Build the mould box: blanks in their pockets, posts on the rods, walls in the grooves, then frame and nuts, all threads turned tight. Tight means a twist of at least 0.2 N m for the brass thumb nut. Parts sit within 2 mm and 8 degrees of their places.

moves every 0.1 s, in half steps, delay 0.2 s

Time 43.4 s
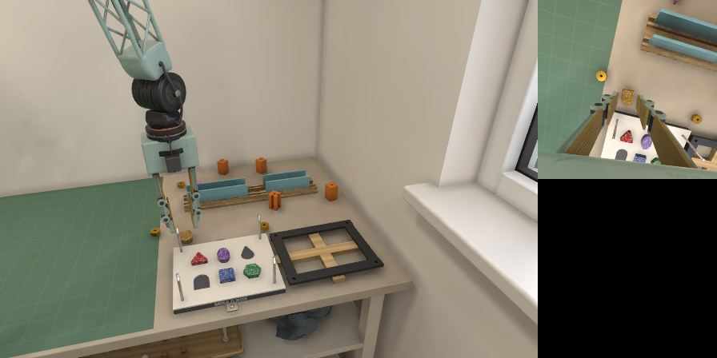C530 R441639443501600499595500532046e416445405

hold
hold
hold
hold
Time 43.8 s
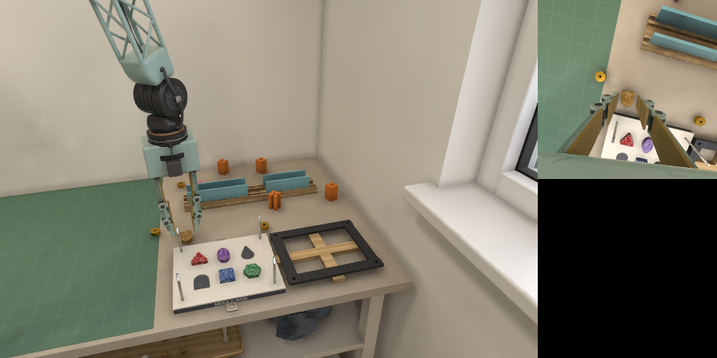C530 R441640443500600500595500532046e416446405

hold
R501510498
R503522499
R502526501
R500522500
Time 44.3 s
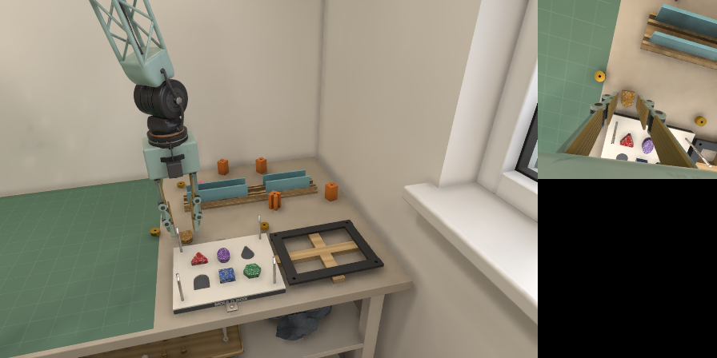C530 R441642443500600500595500532046e418448406

R498514499
hold
hold
R502498501500500500460
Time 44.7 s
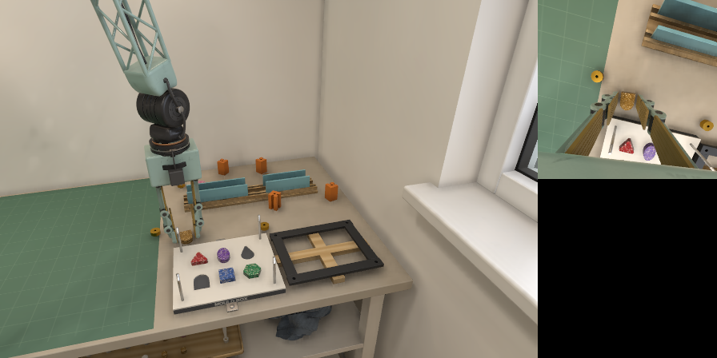C530 R441646443500600500595500532046e419450408

R502500501500500500460
R500500500500500500460
R500500500500500500460
hold
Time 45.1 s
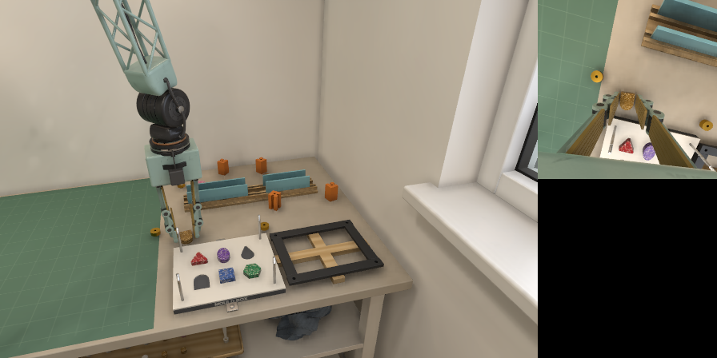C530 R441645443500600500595500532033e419450408

R500500500
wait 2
R500486500
R500468500
R499438497500502500500
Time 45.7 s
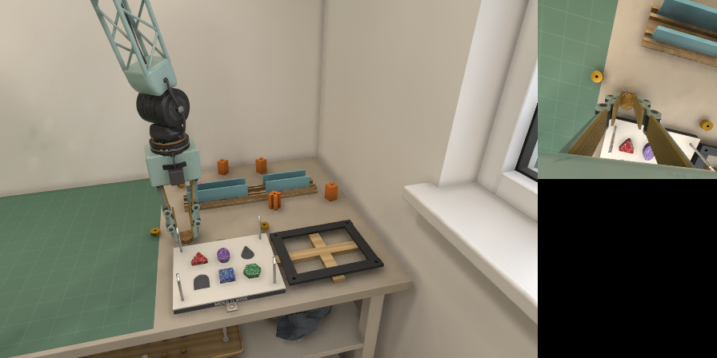C530 R441645443500600500595500532033e418449408

R502414496498508499500
R503396488497520501500
R507398483499536502500
R511424474499552502500
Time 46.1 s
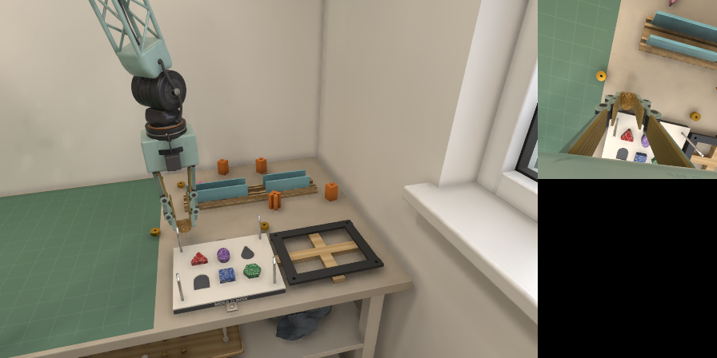C530 R441630442501600501596499528033e412437397

R511454468497564501500
R514484467497570501500
R515500465497572501500
R514510467499572502500
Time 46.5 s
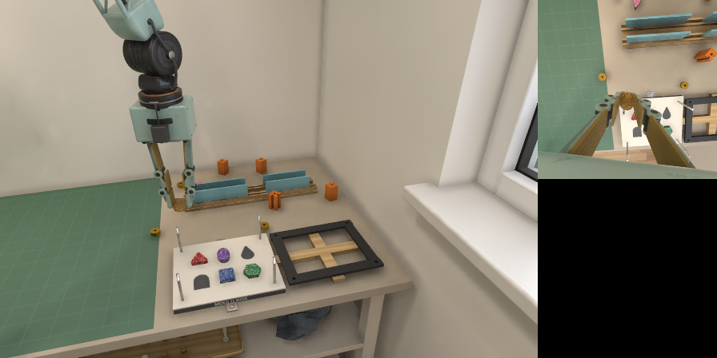C530 R443615436500600501599500487033e410428387

R512514466498572499500
R513512464498570499500
R514512467498570499500
R515512465498572499500
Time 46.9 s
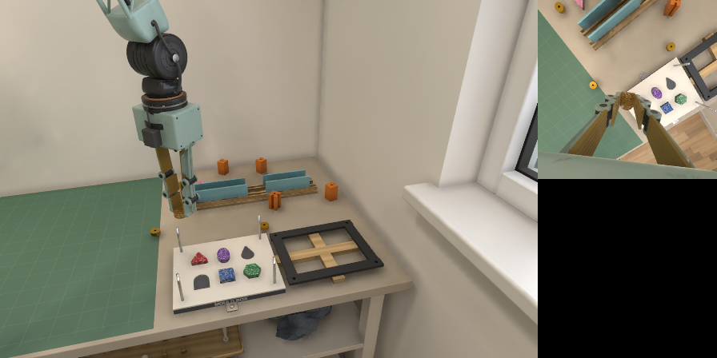C530 R446617429500600500577500436033e414428385

R513512464498572499500
R513510464500570500500
R513510464500570500500
R513510464498572499500
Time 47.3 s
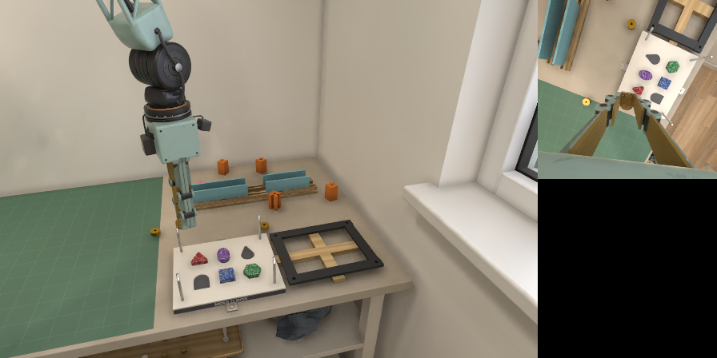C530 R449620421500600500533500406033e418429382

R514512467498572499500
R514512467498570499500
R512512466498570499500
R512510466498572499500
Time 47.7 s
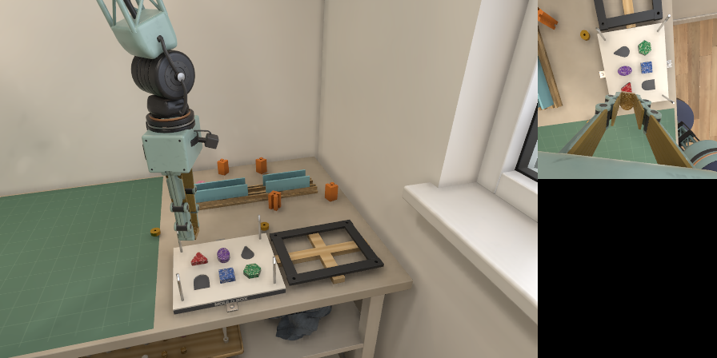C530 R452623414500600500479500402033e422429379

R515510465498572499500
R513512464500570500500
R513512464500570500500
R514514467498568499500
